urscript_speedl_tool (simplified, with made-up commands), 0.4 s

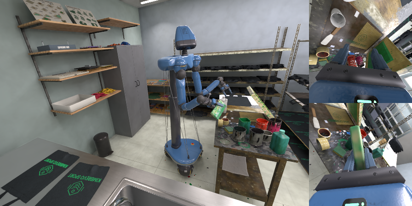R 591 572 1246, 90 43 9, 40 -70 -59, 26. L 928 644 1768, 42 85 -31, 90 -41 10, 68. Base. Camera 909, -3 36 93, 100 9 0

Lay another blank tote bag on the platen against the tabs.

right: speedl(in_tool([0.000, 0.000, 0.000, 0.00, 0.00, 0.00]), a=5)
right: rq_move(255)
left: speedl(in_tool([0.000, 0.000, 0.000, 0.00, 0.00, 0.00]), a=5)
left: rq_move(71)
set_base([0.032, 0.151, 0.312])
